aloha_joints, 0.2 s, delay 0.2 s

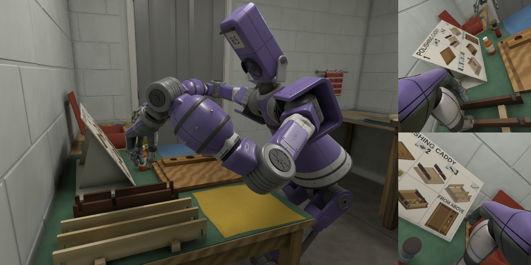R joints 150 77 -114 115 58 -46 47, 580 -319 157, 31 0 -95, 95 9 31, 96, tips 15 -12 123, 24 105 124, 6 106 125, -10 40 66. L joints 94 43 -29 91 78 -92 -23, 581 224 155, 5 3 -100, -58 81 -1, 27, tips 15 -26 124, 23 -67 125, 7 -68 125, -10 -40 66. Torso joints 333. Base. Camera 559 883 395, -19 -95 -23, -98 20 1
[1.632, 0.758, -0.500, 1.590, 1.363, -1.608, -0.408, 0.28, 0.015, -0.026, 0.124, 0.023, -0.067, 0.125, 0.007, -0.068, 0.125, -0.010, -0.040, 0.066, 2.615, 1.345, -1.996, 2.005, 1.010, -0.802, 0.818, 1.00, 0.015, -0.012, 0.123, 0.024, 0.105, 0.124, 0.006, 0.106, 0.125, -0.010, 0.040, 0.066, 0.333, 0.000, 0.000, 0.000]

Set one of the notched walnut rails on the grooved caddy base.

[1.724, 0.601, -0.577, 1.309, 1.404, -1.635, -0.781, 0.30, 0.015, -0.026, 0.124, 0.024, -0.068, 0.125, 0.007, -0.069, 0.125, -0.010, -0.040, 0.067, 2.615, 1.346, -1.996, 2.005, 1.011, -0.801, 0.818, 1.00, 0.015, -0.012, 0.123, 0.024, 0.105, 0.124, 0.006, 0.106, 0.125, -0.010, 0.040, 0.066, 0.333, 0.000, 0.000, 0.000]
